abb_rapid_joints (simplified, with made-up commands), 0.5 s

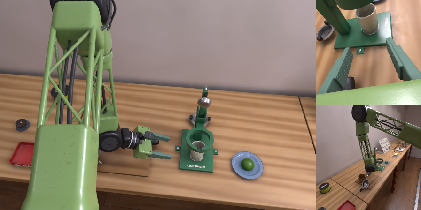R joints 5 63 131 -103 63 18, 631 -262 72, 0 -87 -49, -100 2 -5, 66. Torso joints 816. Base. Camera 81 -168 953, 66 -6 -75, -10 -99 -1
MoveAbsJ [5.1,62.9,130.6,-102.5,62.7,18.2], v10, fine, tool0;
g_MoveTo 66.2;
Set_torso [815.7];
Set_base [0.0,0.0,0.0];

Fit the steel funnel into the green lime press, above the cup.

MoveAbsJ [-4.1,57.5,125.0,-77.3,53.0,7.5], v300, fine, tool0;
g_MoveTo 20.0;
